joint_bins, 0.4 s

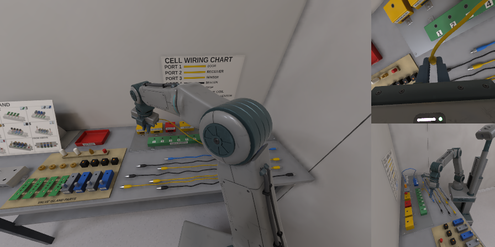R joints -42 24 16 80 -8 60 64, 419 478 183, 18 24 -96, -7 -96 -25, 13. Torso joints 374. Base. Head 14 37. Camera 7 172 579, 77 20 -61, 25 -97 0

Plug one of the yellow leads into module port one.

115 128 120 141 85 104 116 0 128 128 128 128 128 128
